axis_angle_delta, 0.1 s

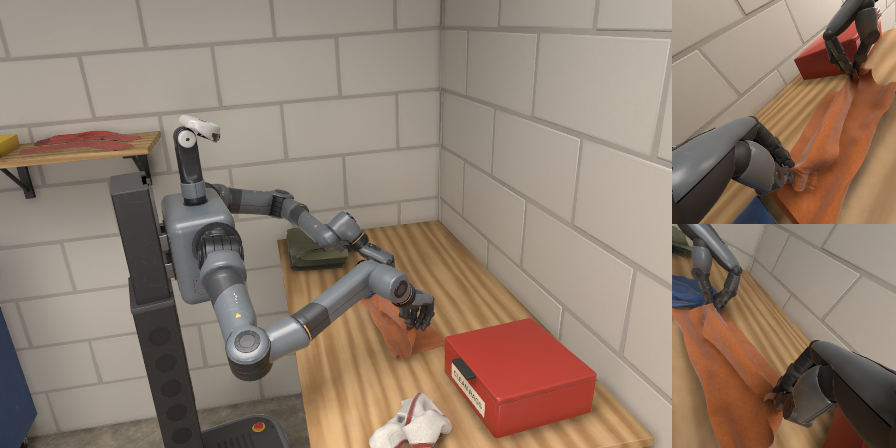R 513 -390 81, 7 12 -99, 93 35 11, 0, tips 17 37 121, 24 48 124, 6 45 124, -13 48 121. L 544 -151 69, 2 -14 -99, -81 58 -10, 0, tips 17 -39 124, 24 -53 125, 6 -51 126, -13 -48 121. Base. Camera -79 -1425 844, 33 87 -37, 92 -38 -6

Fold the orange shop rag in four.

right position: 0.0 0.0 0.0; thumb: 0.5 3.2 -1.7; index: -0.2 -2.2 -1.3; middle: 0.0 -1.0 -0.5; ring: 0.0 0.0 0.0
left position: 0.0 0.0 0.0; thumb: 0.7 -4.1 -2.4; index: -0.2 2.4 -1.3; middle: 0.0 1.6 -0.9; ring: -0.1 0.0 0.0
